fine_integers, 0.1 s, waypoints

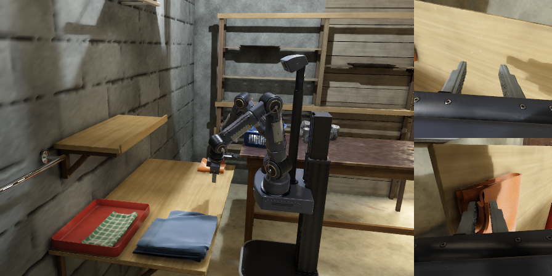R 399 -223 41, -2 71 -70, -2 70 71, 20. L 379 275 131, 10 -42 -90, -2 91 -42, 50. Base. Camera 172 1816 770, 15 -95 -27, -99 -17 2
39934,-22317,4063,442,-28932,-12065,1986,37886,27511,13068,-598,29795,-6549,5023,0,0,0

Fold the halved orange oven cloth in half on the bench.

40000,-22712,3663,425,-28952,-12005,870,37926,27550,13077,-598,29790,-6565,5023,2,-3,1
